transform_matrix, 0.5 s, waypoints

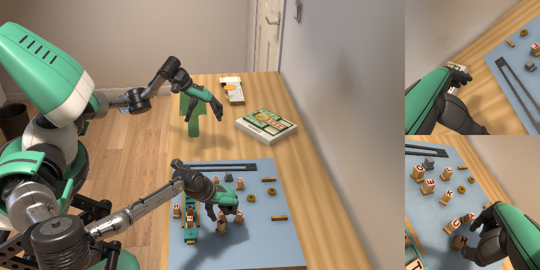R 568 -169 94, 0 1 -100, 88 48 0, 16, tips 15 25 125, 15 69 125, 6 43 74, -10 40 66, -22 39 59. L 537 212 187, 0 0 -100, -100 0 0, 96, tips 15 12 123, 21 -106 124, 4 -106 125, -13 -107 122, -28 -104 102. Base. Camera 511 -934 899, 2 83 -56, 100 -4 -3
right matrix: -0.483 0.876 0.000 0.568 0.876 0.483 0.005 -0.169 0.005 0.002 -1.000 0.094; gripper: 0.016; thumb: 0.015 0.025 0.125; index: 0.015 0.069 0.125; middle: 0.006 0.043 0.074; ring: -0.010 0.040 0.066; little: -0.022 0.039 0.059
left matrix: 0.001 -1.000 0.002 0.537 -1.000 -0.001 -0.001 0.212 0.001 -0.002 -1.000 0.187; gripper: 0.096; thumb: 0.015 0.012 0.123; index: 0.021 -0.106 0.124; middle: 0.004 -0.106 0.125; ring: -0.013 -0.107 0.122; little: -0.028 -0.104 0.102
base: 0.000 0.000 0.000

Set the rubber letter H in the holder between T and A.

right matrix: -0.512 0.859 -0.002 0.570 0.859 0.512 0.003 -0.169 0.003 0.000 -1.000 0.056; thumb: 0.015 0.025 0.124; ring: -0.010 0.041 0.065; little: -0.021 0.039 0.059
left matrix: 0.000 -1.000 0.002 0.537 -1.000 0.000 -0.002 0.212 0.002 -0.002 -1.000 0.188
